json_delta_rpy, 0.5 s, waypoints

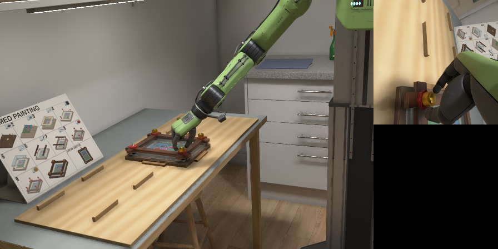R 355 -583 83, -24 -35 -91, 82 -57 0, 16, tips 14 25 124, 15 68 125, 7 44 68, -10 40 62. Base. Camera 1692 152 648, -84 -45 -30, -45 89 -7

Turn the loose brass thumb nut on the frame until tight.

{"arm": {"position": {"x": -1.2, "y": 1.8, "z": -3.2}, "rotation": {"roll": -12.9, "pitch": 9.0, "yaw": 53.7}, "grip": 0.16, "thumb": {"thumb_x": 0.4, "thumb_y": -0.3, "thumb_z": 0.0}, "index": {"index_x": 0.0, "index_y": -0.3, "index_z": -0.1}, "middle": {"middle_x": 0.0, "middle_y": -0.3, "middle_z": 5.4}, "ring": {"ring_x": 0.0, "ring_y": -0.1, "ring_z": 3.6}}, "base": {"forward": -0.1, "left": 0.0, "turn_left": 0.0}}
